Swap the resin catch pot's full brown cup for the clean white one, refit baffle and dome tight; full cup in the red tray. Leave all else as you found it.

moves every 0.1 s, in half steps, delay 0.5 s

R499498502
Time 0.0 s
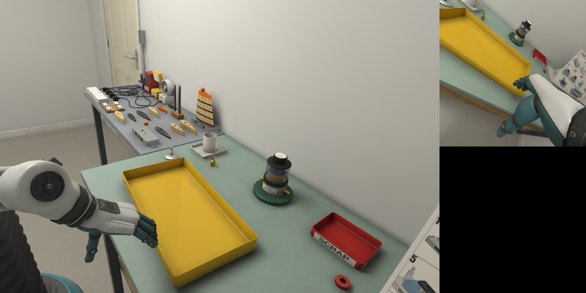C529 R458613343500600500585500553096t515488623i521606624m504606625r487607622l472604602e379538280

hold
Ri501500500r500489501l500498501
Ri502500500m501500500r500458494l502476507
Ri502500500m502500500r502437467l506446496
Rm502500500r503449447l507439468
Rr502476456l505461455
Rr501496479l501489465
Rl500501483
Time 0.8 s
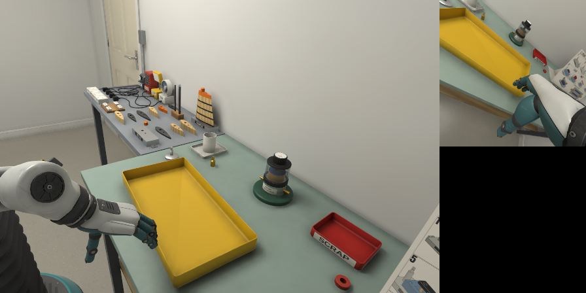C529 R458613343500600500585500553096t515488623i522605624m504606625r487600622l472602603e379539280

Rr500500498
Rr500501496l501500497
Re509478499
Rr500500498
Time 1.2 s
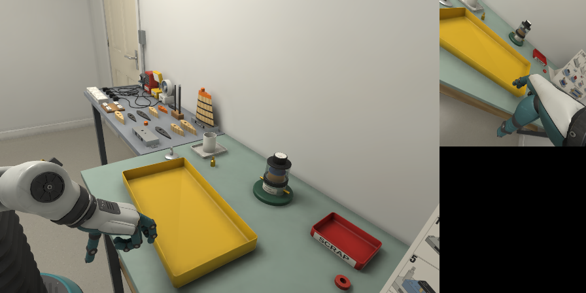C529 R458613343500600500585500553096t515488623i523606624m506606625r490539572l479538570e379539280

Rr500500499
hold
hold
B500499501
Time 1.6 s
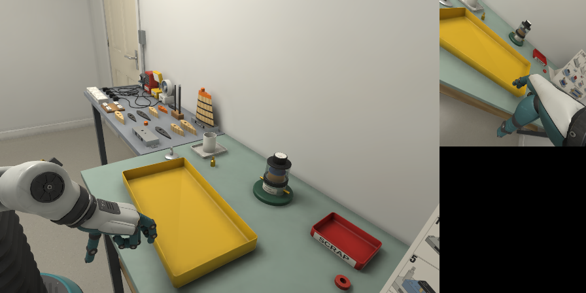C529 R458613343500600500585500553096t515488623i523606624m506606625r490540568l479539560e379539280

B500496505
B500491512
R500498500 B501485519
B501479526
B501474533
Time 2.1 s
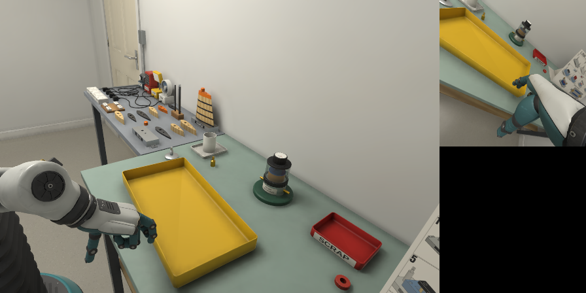C529 R458613343500600500585500553096t515488623i523606624m506606625r490540566l479539560e380536280

B501470539
B502465544
B502462549
B503458553
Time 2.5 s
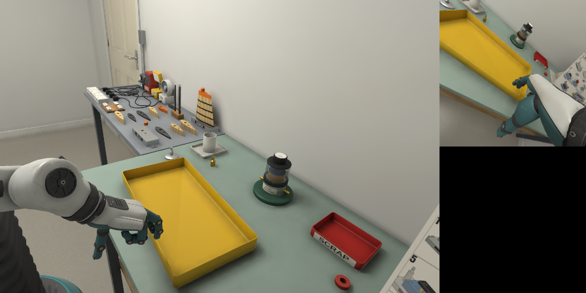C529 R462613346500600500583500556096t515488623i523606624m506606625r490540566l479539560e386536280

B503456556
B504453560
B504453561
B503452562
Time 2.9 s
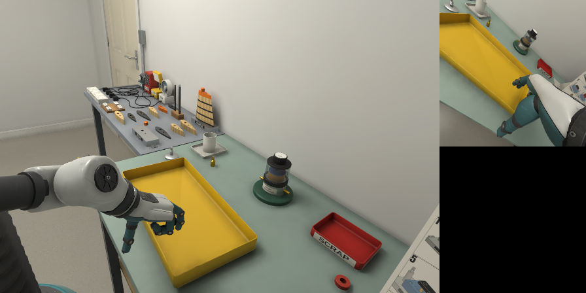C529 R474613353500600500575500566096t515488623i523606624m506606625r490540566l479539560e405536278

B503452561
B503453560
B504454560
B503456557
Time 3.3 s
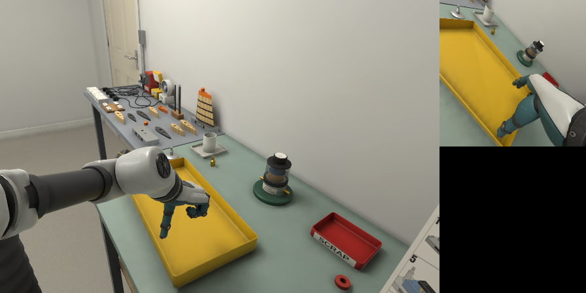C529 R490613366500600500562500578096t515488623i523606624m506606625r490540566l479539560e434536281

B503458553
B502461550
B502465545
B502470539
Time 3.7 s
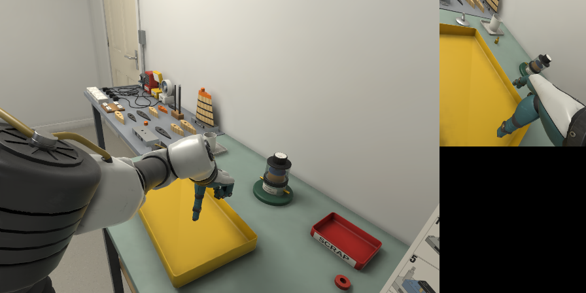C529 R503613383500600500547500588096t515488623i523606624m506606625r490540566l479539560e464536288

B502474533
B501479527
B500485520
B500490513
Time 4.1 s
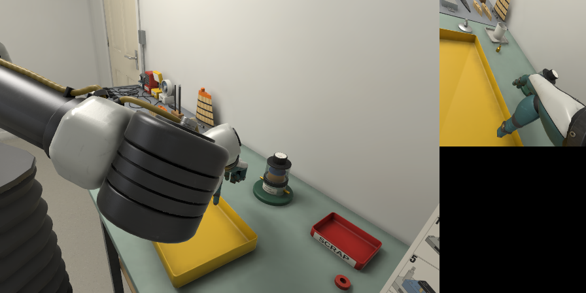C529 R512613399500600500533500595096t515488623i523606624m506606625r490540566l479539560e489536300

B500495506
hold
hold
R499484508503508492500
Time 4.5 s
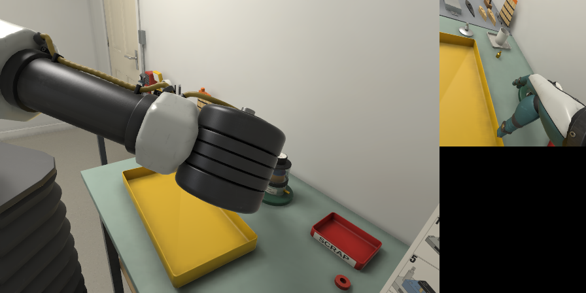C529 R517613410500600500523500597096t515488623i523606624m506606625r490540566l479539560e504536310

R506470519507516487500
R517448531515530482500
R531428538520542479500
R550412539524556479500
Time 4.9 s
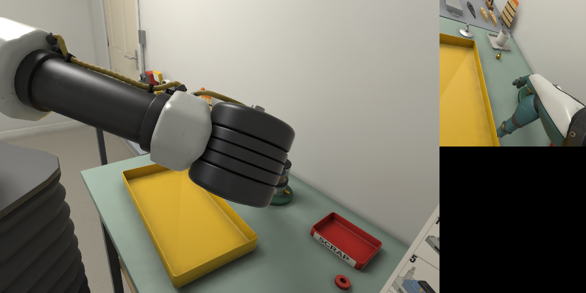C529 R517613411500600500522500598096t515488623i523606624m506606625r490540566l479539560e507536312

R565404538528568480500
R575404528529576485500
R580410519528580493500
R582420514528582499500
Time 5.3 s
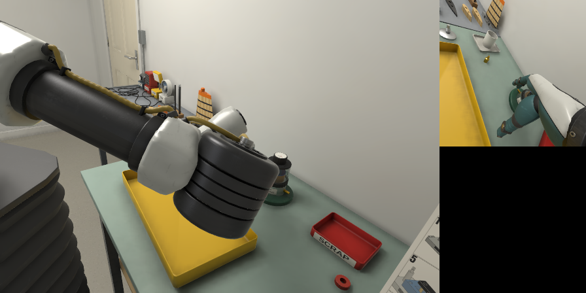C529 R520605416510599507537490593096t515488623i523606624m506606625r490540566l479539560e505545310

R577432510526582505500
R571440510523584512500
R561448513519582519500
R545458518511572523500
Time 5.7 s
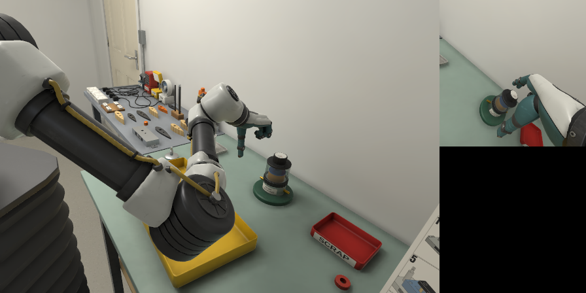C529 R535586423527595516574469560096t515488623i523606624m506606625r490540566l479539560e495568320

R533462520505562523500
R526466517500554523500
R515466512498546523500
R506468508496538524500
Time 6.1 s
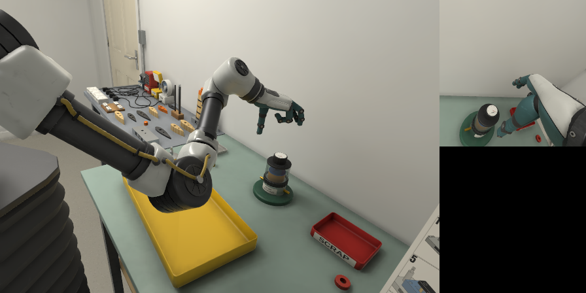C529 R551572426530594516595469502096t515488623i523606624m506606625r490540566l479539560e486576349

R502470507494532523500
R497474503493526521500
R492480497492518516500
hold
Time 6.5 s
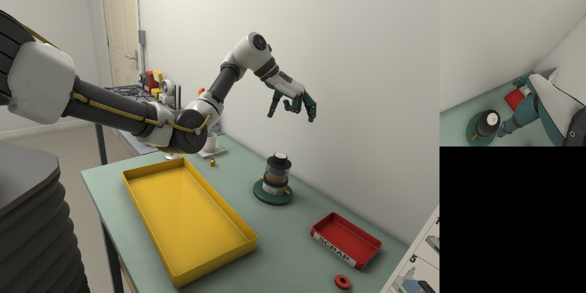C529 R558566430518598508590487459096t515488623i523606624m506606625r490540566l479539560e482562378

R495494496499502502500
R495498496
hold
hold
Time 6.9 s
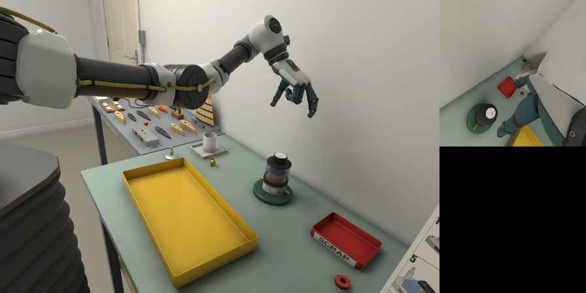C529 R558560431502600501580499441096t515488623i523606624m506606625r490540566l479539560e481540392

hold
hold
R495494496
R493492495
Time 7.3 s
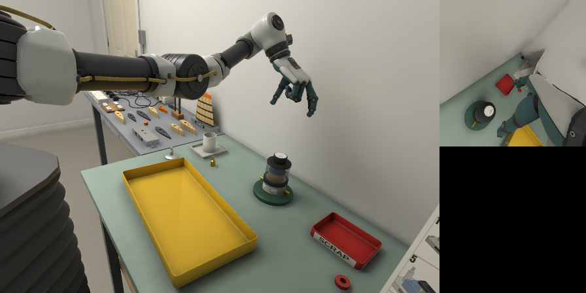C529 R557560431500600500579500439096t515488623i523606624m506606625r490540566l479539560e481535393

hold
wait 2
R495498496
R497506497e502504501
R497520497e502518501
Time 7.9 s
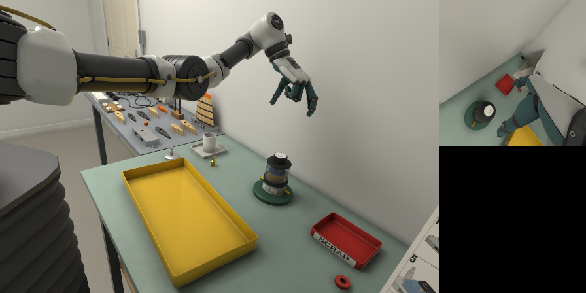C529 R557559431500600500579500439096t515488623i523606624m506606625r490540566l479539560e481536393

R496536499e502534501
R496546499e502546501
R496546499e502548501
R497536497e504542501
R495530496500500500500e504538501
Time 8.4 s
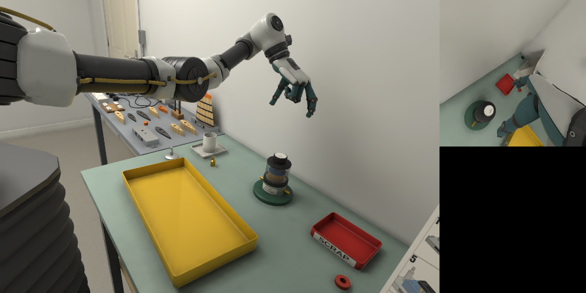C529 R557561431500600500579500439096t515488623i523606624m506606625r490540566l479539560e481537393

R495530496e504538501
R497534497e504540501
R497534497e505540504
R496532499e505542504
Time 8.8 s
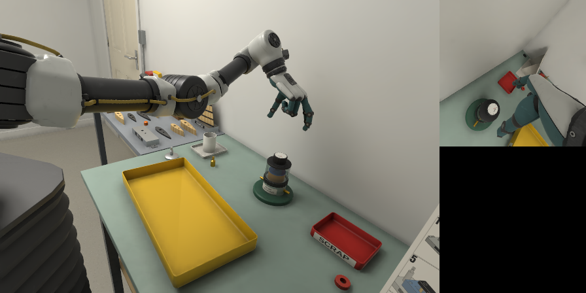C529 R557572431500600500579500439096t515488623i523606624m506606625r490540566l479539560e481546393

R497536497e506546502
R497534497e506546502
R497526497e505542504
R497516497e507534505
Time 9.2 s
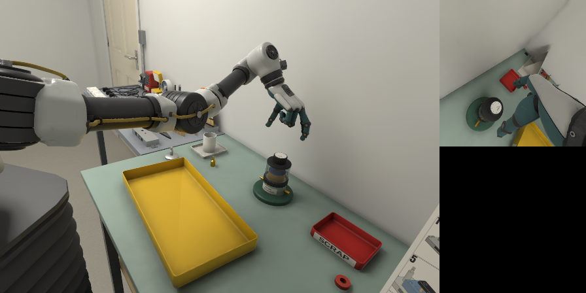C529 R557579431500600500579500439096t515488623i523606624m506606625r490540566l479539560e481556393

hold
hold
R495492496
hold
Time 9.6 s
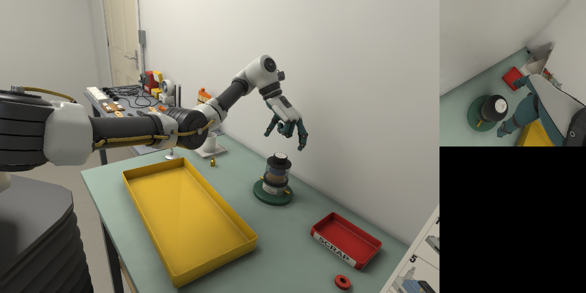C529 R557588431500600500579500439096t515488623i523606624m506606625r490540566l479539560e482566394

hold
R498516499500506500500t500505501i500492501m500494500
R498532499500512500500t500512501i500485501m500488500
R496546499500516500500t500512501i501486501m500488500
